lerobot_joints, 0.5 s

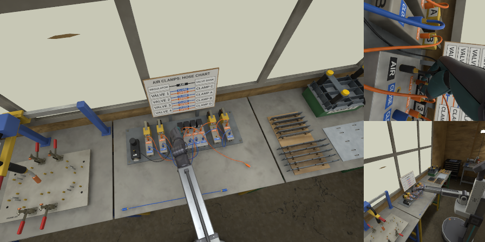R joints -5 86 284 -17 -31 -41, 980 36 85, 46 -58 -68, 77 64 -2, 0, tips 14 39 121, 16 60 122, 7 33 71, -8 29 64, -17 30 57. Torso joints 633. Base. Camera 496 102 1165, 47 -7 -88, -19 -98 -2
{"j1.pos": -5.4, "j2.pos": 86.3, "j3.pos": 284.4, "j4.pos": -17.0, "j5.pos": -31.4, "j6.pos": -41.4, "grip.pos": 0, "thumb_x.pos": 14.1, "thumb_y.pos": 39.2, "thumb_z.pos": 121.5, "index_x.pos": 16.2, "index_y.pos": 59.9, "index_z.pos": 121.8, "middle_x.pos": 7.2, "middle_y.pos": 32.6, "middle_z.pos": 70.7, "ring_x.pos": -7.7, "ring_y.pos": 28.6, "ring_z.pos": 64.2, "little_x.pos": -17.1, "little_y.pos": 30.5, "little_z.pos": 56.8, "t1.pos": 632.9, "forward.pos": 0.0, "left.pos": 0.0, "turn_left.pos": 0.0}

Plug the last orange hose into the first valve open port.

{"j1.pos": -5.0, "j2.pos": 85.1, "j3.pos": 281.6, "j4.pos": -16.6, "j5.pos": -29.7, "j6.pos": -41.2, "grip.pos": 0, "thumb_x.pos": 19.1, "thumb_y.pos": 70.5, "thumb_z.pos": 105.0, "index_x.pos": 22.2, "index_y.pos": 27.0, "index_z.pos": 106.9, "middle_x.pos": 7.1, "middle_y.pos": 32.6, "middle_z.pos": 70.6, "ring_x.pos": -8.3, "ring_y.pos": 29.0, "ring_z.pos": 63.1, "little_x.pos": -16.4, "little_y.pos": 30.6, "little_z.pos": 57.7, "t1.pos": 632.6, "forward.pos": -0.1, "left.pos": 0.1, "turn_left.pos": 0.0}
